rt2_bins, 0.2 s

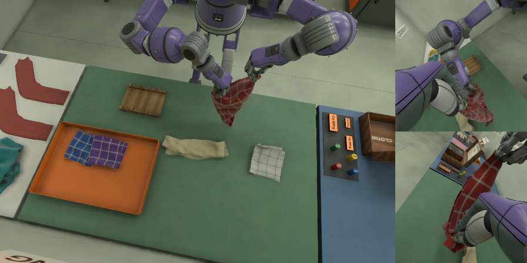R 481 66 231, 0 0 -100, 25 97 0, 0, tips 14 37 125, 21 52 126, 4 50 126, -13 47 122. L 483 175 368, 0 0 -100, -3 100 0, 0, tips 15 -42 123, 21 -55 125, 4 -53 124, -13 -49 122. Base. Camera 972 54 971, -38 -5 -93, -18 98 2

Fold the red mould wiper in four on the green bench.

0 131 127 135 128 128 129 255 128 128 128 128 128 128 128 128 128 128 128 128 130 121 141 128 128 128 255 128 128 128 128 128 128 128 128 128 128 128 128 128 128 128
